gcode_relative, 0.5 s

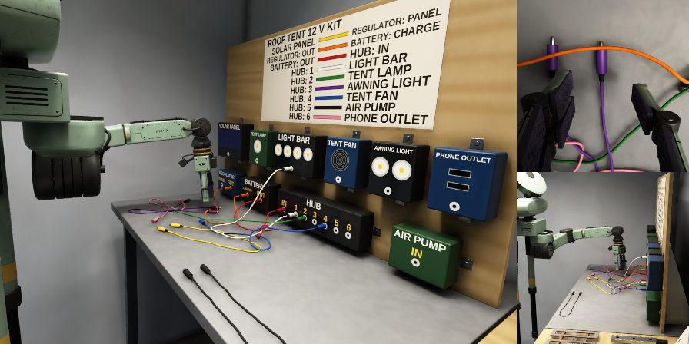R 676 297 69, 10 -7 -99, -54 -84 0, 54. Base. Camera 172 -711 350, 58 80 -16, 81 -58 5

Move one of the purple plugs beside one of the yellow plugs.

G91 G1 X5.1 Y-2.3 Z-34.9 A0.0 B0.0 C0.0 S23.7
